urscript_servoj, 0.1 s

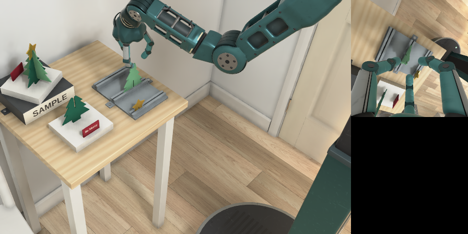R joints -20 28 81 -21 -74 -164, 576 114 144, 1 -17 -99, -100 0 -1, 44, tips 0 -30 152, 26 15 153, -26 15 152. Torso joints 764. Base. Camera -209 861 983, 44 -55 -71, -73 -68 7
servoj([-0.3485, 0.4960, 1.4219, -0.3653, -1.2930, -2.8702])
rq_move(179)
set_thumb([0.000, -0.030, 0.152])
set_index([0.026, 0.015, 0.153])
set_middle([-0.026, 0.015, 0.152])
set_torso([0.764])
set_base([0.000, 0.000, 0.0000])

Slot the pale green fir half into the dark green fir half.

servoj([-0.3498, 0.4920, 1.3972, -0.3694, -1.2652, -2.8576])
rq_move(193)
set_thumb([0.000, -0.027, 0.152])
set_index([0.023, 0.012, 0.153])
set_middle([-0.023, 0.013, 0.152])
set_base([0.000, 0.000, 0.0001])
